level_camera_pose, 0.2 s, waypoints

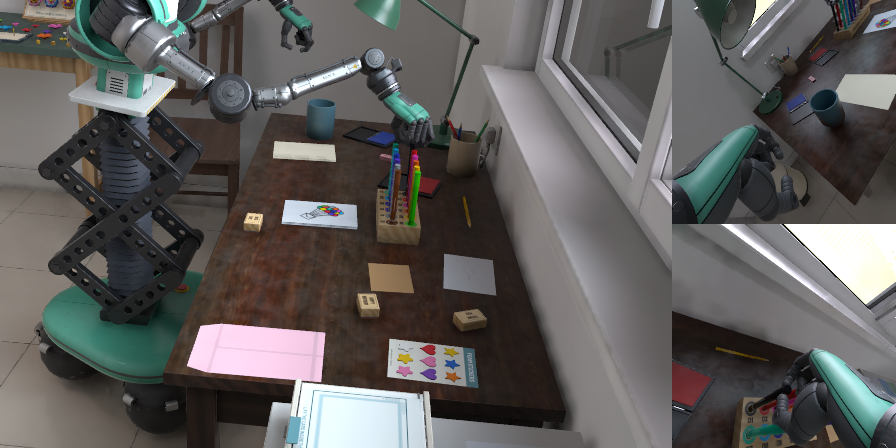R 227 622 1671, 8 100 -3, 87 -8 -48, 2, tips 18 34 106, 19 57 108, 7 45 63, -10 42 56, -22 41 51. L -77 584 2340, 0 100 -1, -91 0 42, 14, tips 17 -27 107, 17 -67 108, 7 -43 74, -10 -40 66, -21 -39 60. Base. Camera 780, 3 44 90, 100 -8 0
R557655668508600497587492452002t500500500i500500500m500500500r500500500l500500500 L481646835500600499409500542014t500500500i500500500m500500500r500500500l500500500 B500500500

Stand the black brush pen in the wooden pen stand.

R557658668508600497587492452000t501508496i502491495r500499501 L481646835500600500409500542013 B500501500
